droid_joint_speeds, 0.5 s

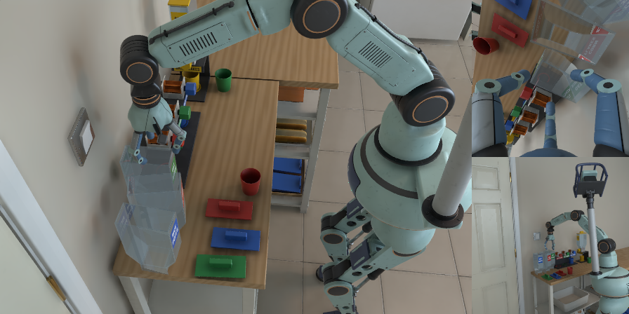R joints -14 36 70 -1 68 15, 581 147 1063, 1 1 -100, 100 0 1, 73, tips 0 -45 146, 39 22 146, -38 22 147. Torso joints 302. Base. Camera 317 843 1878, 7 -64 -76, -99 -10 -1

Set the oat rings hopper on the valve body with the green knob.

[0.00, 0.04, 0.07, 0.00, -0.12, 0.00, 0.48, 0.000, 0.000, 0.000, 0.000, 0.000, 0.000, 0.000, 0.000, 0.000, 0.000, 0.000, 0.000, 0.000]
